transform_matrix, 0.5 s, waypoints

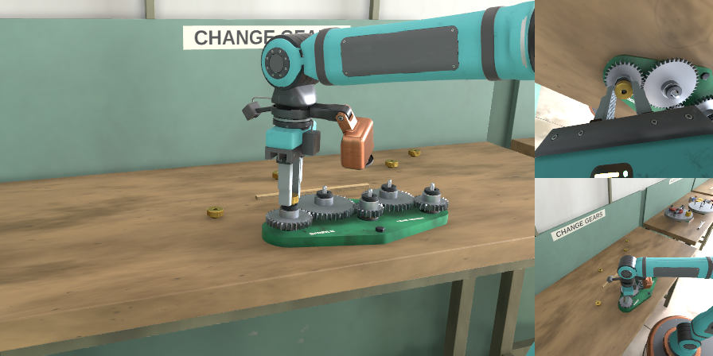R 455 140 77, 0 0 -100, 58 -81 0, 29. Base. Camera -344 660 408, 82 -49 -30, -51 -86 2
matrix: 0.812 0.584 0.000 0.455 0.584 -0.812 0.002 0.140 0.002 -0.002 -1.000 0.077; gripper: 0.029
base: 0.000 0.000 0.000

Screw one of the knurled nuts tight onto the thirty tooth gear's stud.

matrix: 0.423 0.906 -0.002 0.455 0.906 -0.423 0.002 0.140 0.000 -0.003 -1.000 0.077; gripper: 0.040
